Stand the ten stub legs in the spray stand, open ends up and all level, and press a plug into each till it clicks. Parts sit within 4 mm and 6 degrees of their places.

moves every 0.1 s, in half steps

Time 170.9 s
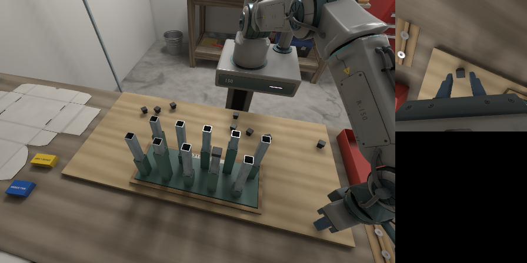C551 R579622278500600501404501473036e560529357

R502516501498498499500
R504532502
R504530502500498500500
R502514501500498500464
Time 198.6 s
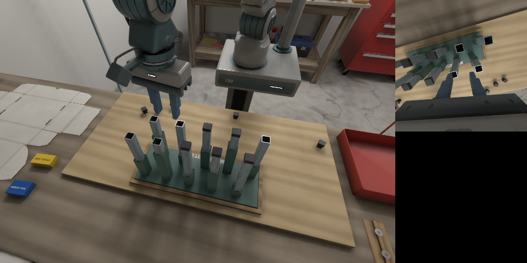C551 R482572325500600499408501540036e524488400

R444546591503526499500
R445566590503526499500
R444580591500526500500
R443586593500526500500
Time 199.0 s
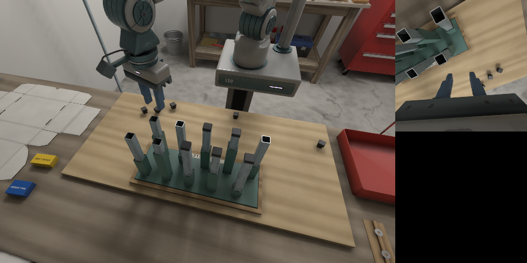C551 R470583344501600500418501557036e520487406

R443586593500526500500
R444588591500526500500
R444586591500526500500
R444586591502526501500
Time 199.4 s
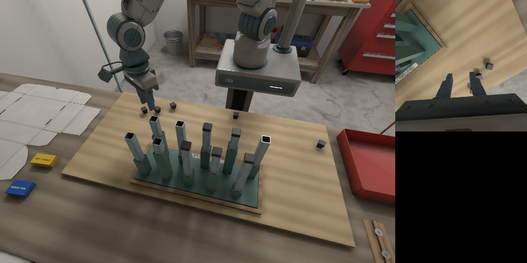C551 R456604366501600500432501573036e511491408

R446584588501526503500
R451578581499524502500
R462558564500518500500
R477536540500510500500
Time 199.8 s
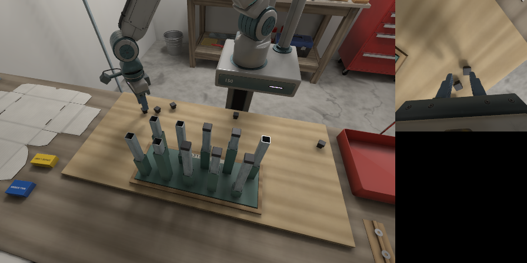C551 R446618381501600500444501583036e500497409

R489516517500506500500
R498506506
hold
hold
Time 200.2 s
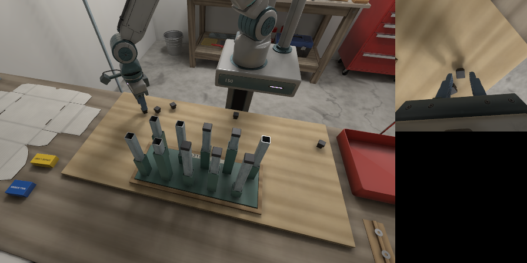C551 R444622385501600500447501585036e498499410

hold
hold
R500516500
R501532498501498503500
R501530498
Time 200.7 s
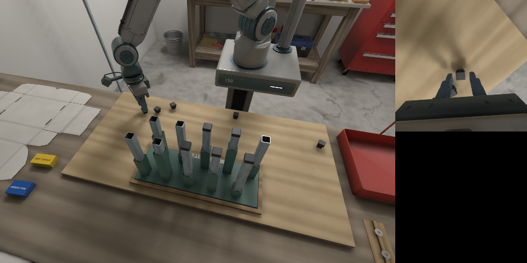C551 R444625385500600500447500585036e497500409

R503514499500500500464
hold
R499498502
hold
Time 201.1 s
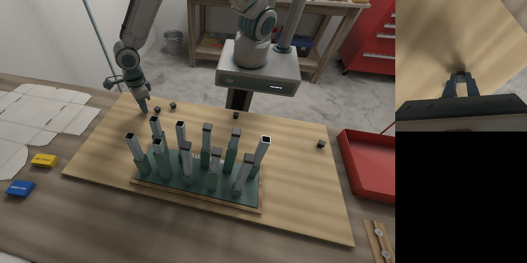C551 R444627385500600500447500585020e496501408

R500498500
R501494492500498500500
R504482480500494500500
R509456454500486500500
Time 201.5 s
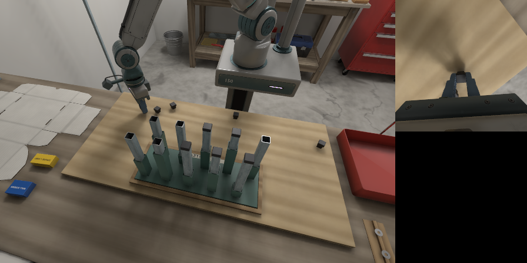C551 R444625383500600500445500584020e497501408

R514432430500478500500
R518414410500472500500
R521408403500468500500
R520404400500468500500
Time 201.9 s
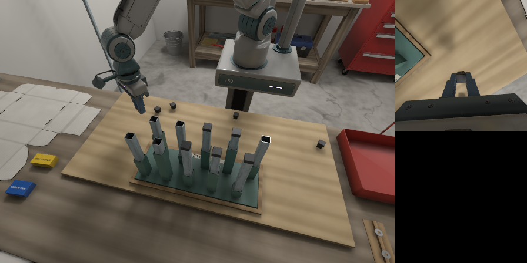C551 R448611369500600500432500574020e505496405

R520404400500468500500
R519404399500468500500
R519406399500468500500
R520406400500468500500
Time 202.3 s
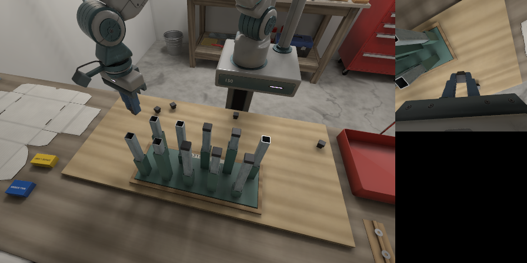C551 R452591348500600500417500556020e510494401

R520410400500468500500
R520430400500468500500
R519456404500468500500
R516492420498474499500
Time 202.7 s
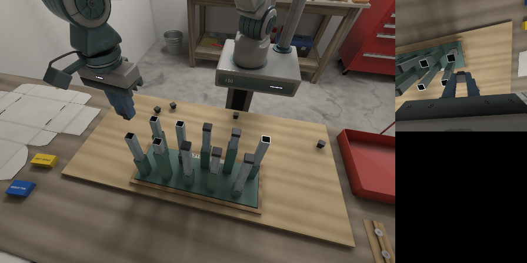C551 R457573324500600501405500532020e510500392

R511518444498482499500
R503524471
R500516489500496500500
hold
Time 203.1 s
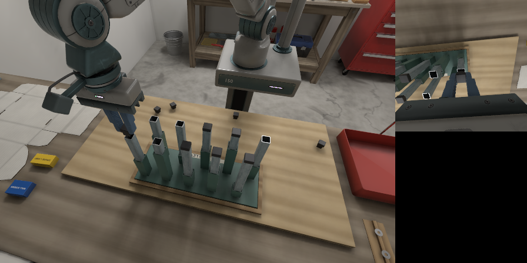C551 R459576316500600500403500524020e509506387

R500502500
hold
R501500498
hold
R500502500
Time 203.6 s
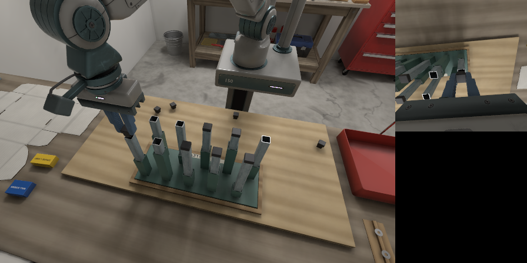C551 R459577316500600500403500524020e509506387

R499508502
R499516502
R500524500
R500530500
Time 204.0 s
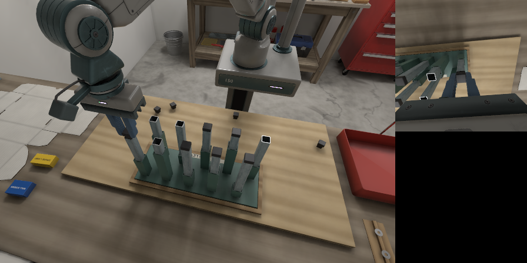C551 R459580316500600500403500524020e509506387

R500534500
R500528500
hold
R501512498
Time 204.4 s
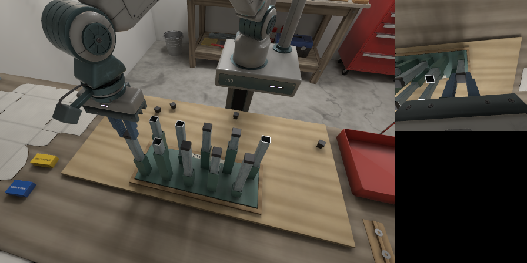C551 R459581316500600500403500524020e508507387

R500502500
R500500500
hold
hold
R502500501500500500516
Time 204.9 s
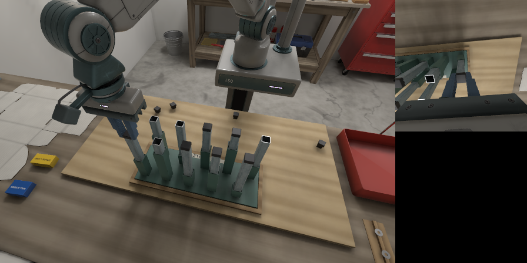C551 R459581316500600500403500524020e508507387

hold
R500498500
hold
hold
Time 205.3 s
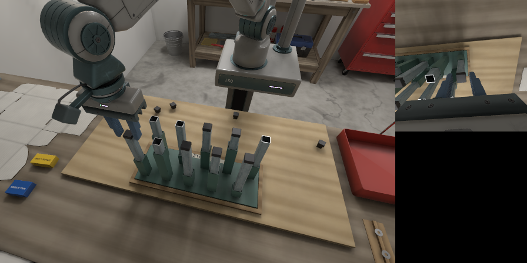C551 R459581316500600500403500524036e509506387

R500496500
R500488500
R502476501
R501468513
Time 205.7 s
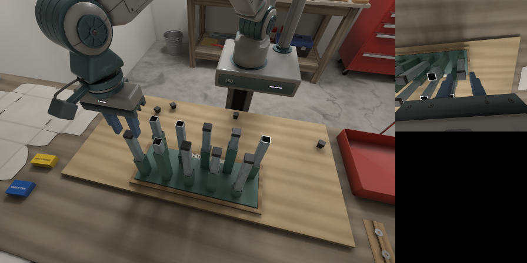C551 R459578317500600500403500523036e509506387

R499468532500504500500
R499480558500508500500
R498498582500512500500
R499522595500514500500e510450563
